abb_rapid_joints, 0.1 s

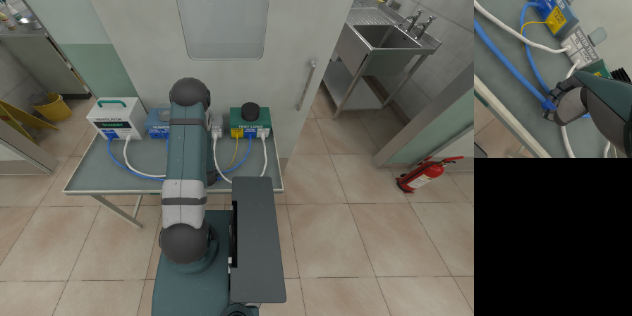R joints 90 54 137 -48 -11, 67 -379 30, -11 -1 -99, 14 -99 -1, 16, tips 15 30 124, 23 61 125, 6 60 125. Torso joints 763. Base. Head -90 54. Camera -60 99 885, 0 -58 -81, -100 0 0
MoveAbsJ [90.3,54.0,136.7,-47.5,-10.8], vmax, fine, tool0;
g_MoveTo 15.6;
Set_thumb [14.8,29.8,123.9];
Set_index [23.0,61.2,125.2];
Set_middle [5.9,59.6,124.6];
Set_torso [762.7];
Set_base [0.0,0.0,0.0];
Set_head [-89.9,54.4];

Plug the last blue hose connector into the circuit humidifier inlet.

MoveAbsJ [90.4,45.9,139.8,-42.5,-10.9], vmax, fine, tool0;
g_MoveTo 0.9;
Set_thumb [18.3,59.6,112.1];
Set_index [20.8,45.0,119.1];
Set_middle [5.3,46.0,118.1];
Set_head [-89.8,54.4];
